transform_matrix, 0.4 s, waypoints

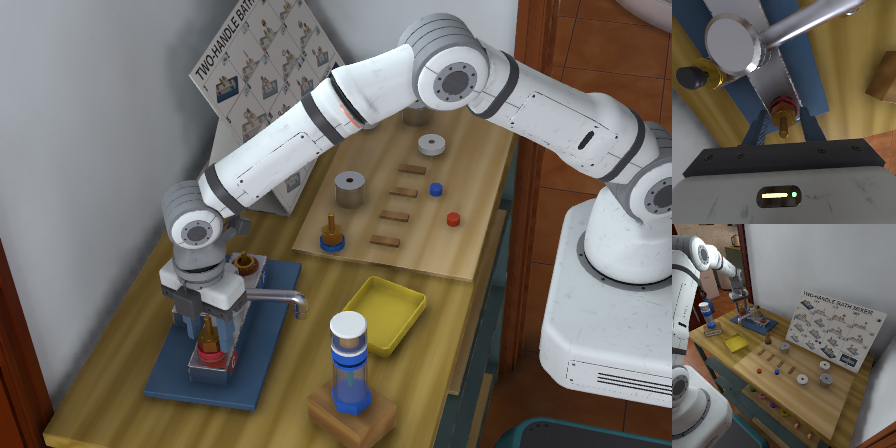R 617 336 84, 0 0 -100, -97 25 0, 45. Camera 106 1329 1230, 23 -72 -65, -96 -28 -3
matrix: -0.248 -0.969 0.002 0.617 -0.969 0.248 -0.001 0.336 0.000 -0.002 -1.000 0.084; gripper: 0.045

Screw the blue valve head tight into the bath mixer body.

matrix: -0.141 -0.990 0.001 0.616 -0.990 0.141 -0.001 0.329 0.001 -0.002 -1.000 0.139
